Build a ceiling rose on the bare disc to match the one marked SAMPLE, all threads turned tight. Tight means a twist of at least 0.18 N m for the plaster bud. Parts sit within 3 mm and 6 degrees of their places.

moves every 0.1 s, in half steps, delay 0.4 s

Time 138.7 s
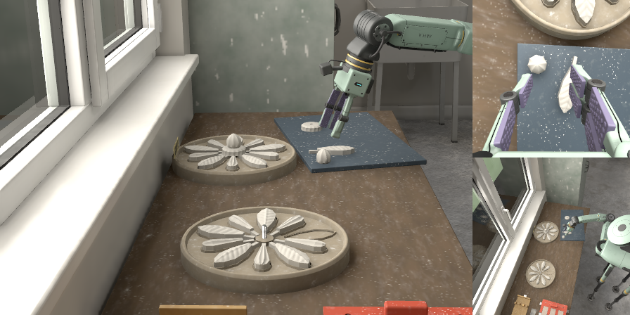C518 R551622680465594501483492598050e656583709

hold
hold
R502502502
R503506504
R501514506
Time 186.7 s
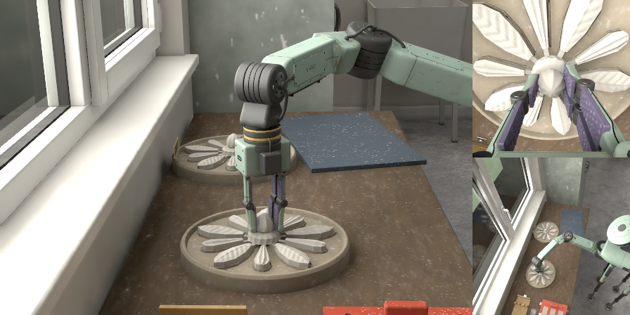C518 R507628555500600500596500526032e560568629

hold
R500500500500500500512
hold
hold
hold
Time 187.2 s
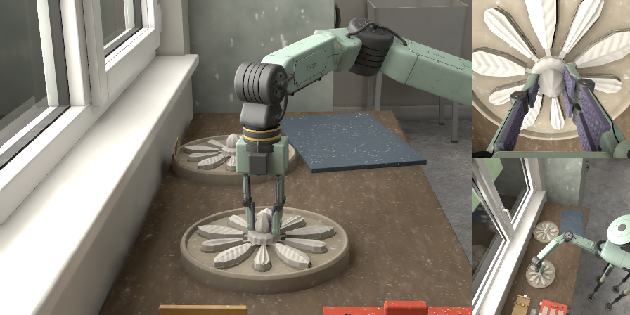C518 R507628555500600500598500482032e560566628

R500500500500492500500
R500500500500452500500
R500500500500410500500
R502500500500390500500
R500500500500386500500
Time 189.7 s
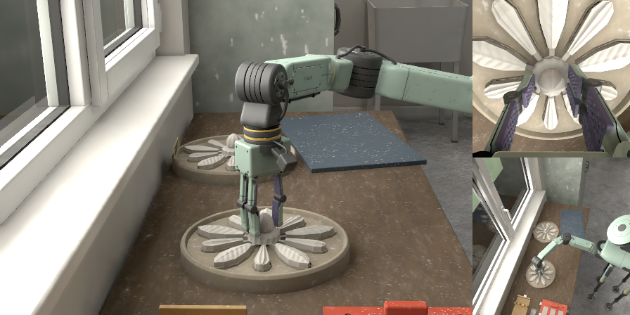C518 R507628555500600500423500436044e556579630

R500500500500432500500
hold
hold
hold
hold
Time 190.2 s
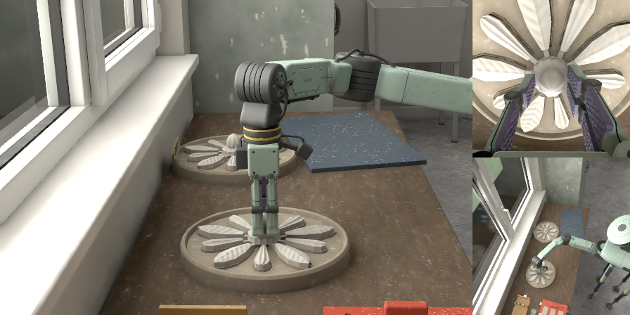C518 R507628555500600500511500401041e556582630

R500500500502508502500
R500500500502544502500
R500500500500586500500
R500500500500608500500
R500500500500612500500
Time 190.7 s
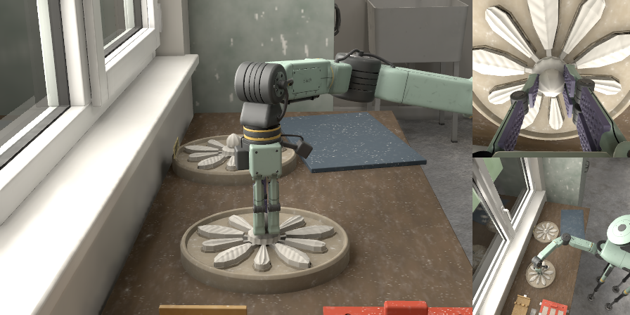C518 R507628555500600500515500401032e556582630

R500500500500614500500
R500500500500612500500
R500500500500614500500
R500500500500614500500
R500500500500612500500e500498498
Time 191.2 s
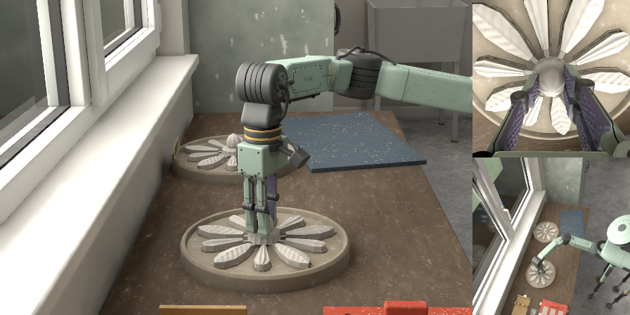C518 R507628555500600500438500421032e556580630

R500500500500614500500
R500500500500614500500
R500500502500612500500
R500500502500614500500
R500500502500614500500
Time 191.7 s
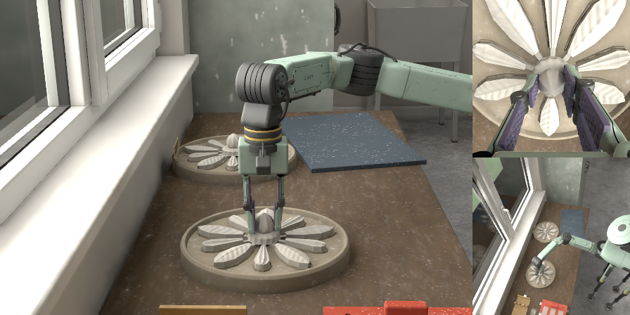C518 R507628555500600500401500512032e557578630

R500500502500614500500
R500500502500608500500
R500500502500594500500
R500500502500574500500
R500500502500566500500
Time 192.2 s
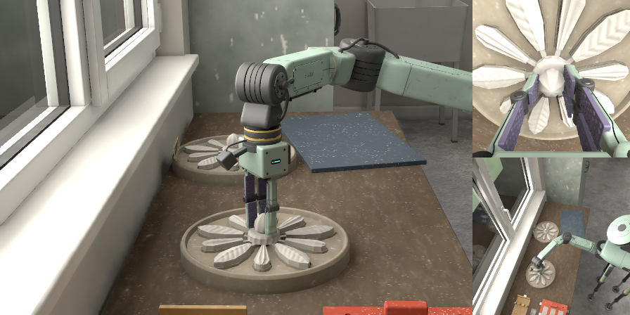C518 R507628555500600500458500591032e557575630

R500500502500562500500
R500500502500562500500
R500500502500562500500
R500500502500564500500
R500500502500560500500
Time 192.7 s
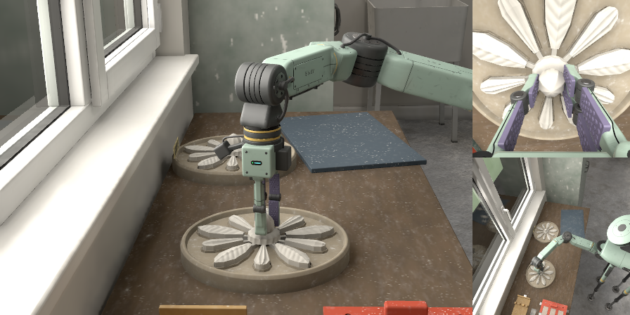C518 R507628555500600500531500595032e558573630

R502500502502540500500
R502500500
hold
hold
R502500500500520498500
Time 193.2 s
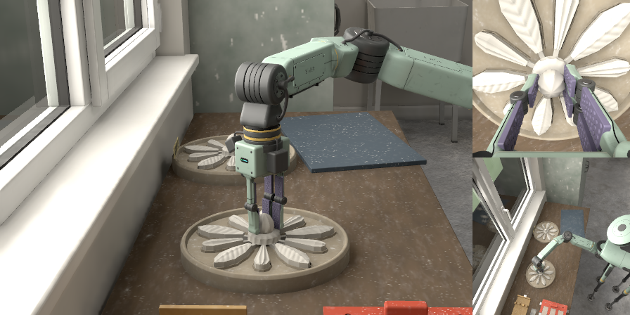C518 R507628555499600499575501566032e559570630

R502500500500540498500
R502500500500548500500
R502500500500546500500
R500500500500532500500
hold
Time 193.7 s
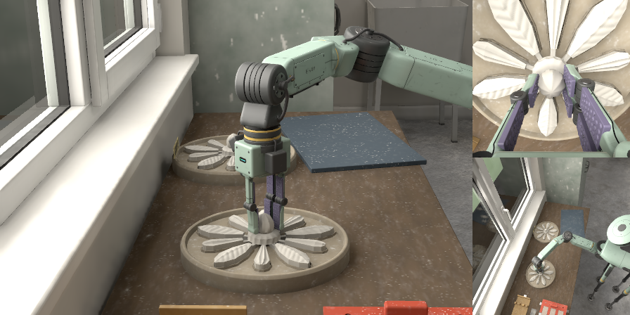C518 R507628555500600500582500557032e559570630

hold
R500500502500504500524
hold
hold
hold
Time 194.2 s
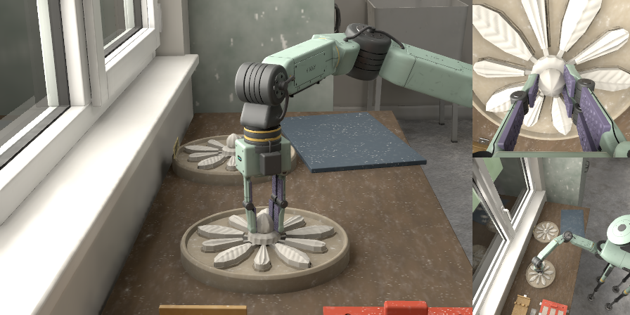C518 R507628555500600500594500535032e559568629

hold
hold
R500494500
R500462500
R500420500500498500534
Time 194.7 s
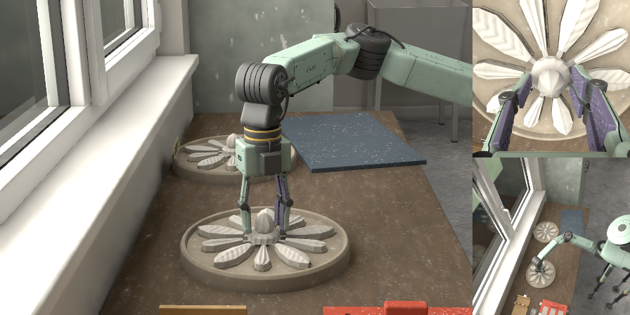C518 R507628555500600500594500533056e559568629

R500380500
R500360500
R504372499498492502500
R510394503497480506500
R524440511497456519500e507496548
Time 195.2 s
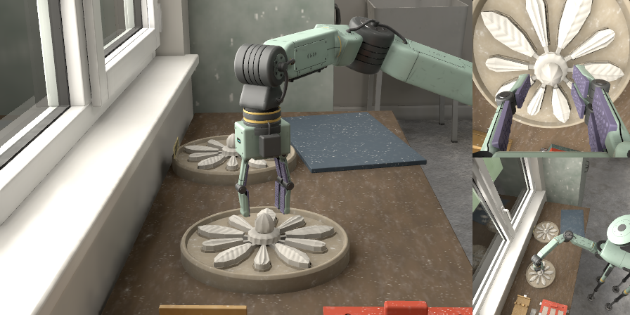C518 R507617555500600500594500534057e560565628

R535476519494434531500e499524597
R546496526494420543500e501540625
R552498527497420549500e511540622
R552498525503420550500e519534610
R543498520508430545500e524524588
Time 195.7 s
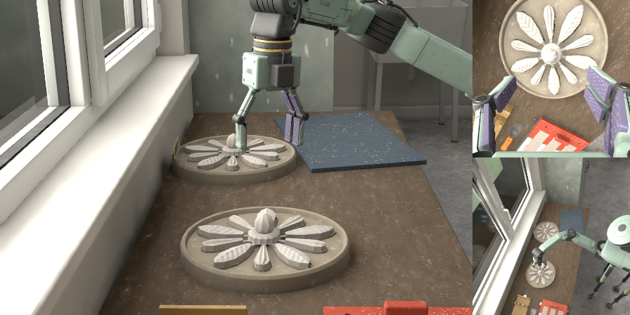C518 R511591557490599496584510554090e565555628

R530500512508450531500
R517500508507468519500
R506500503505486507500
hold
hold
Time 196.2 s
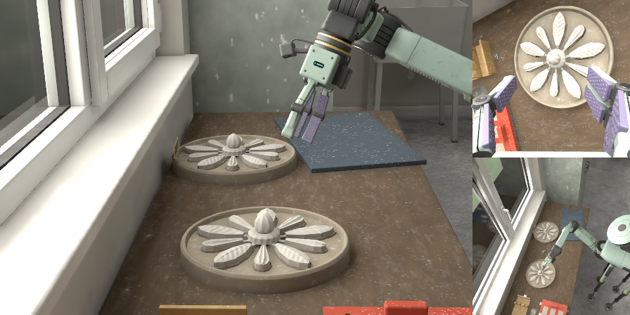C518 R523590563457588480522531593090e569563657

hold
hold
hold
hold
hold
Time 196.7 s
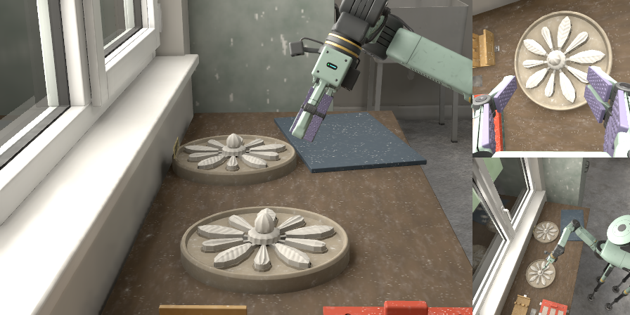C518 R524590563455586479511529595090e571564661

hold
hold
hold
hold
hold
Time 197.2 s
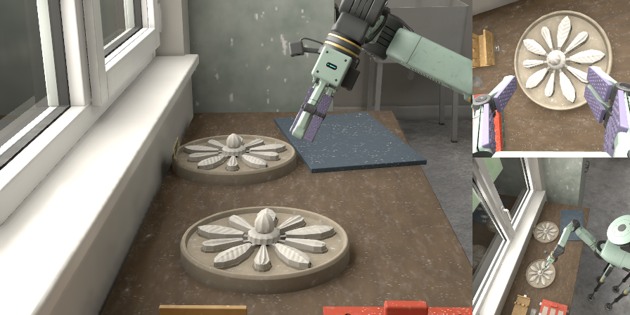C518 R524590563455587479511529595090e571564661

hold
hold
hold
hold
hold
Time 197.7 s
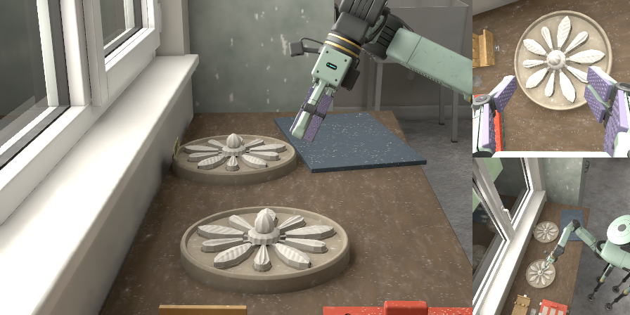C518 R524590563455587479511529595090e571564661

done
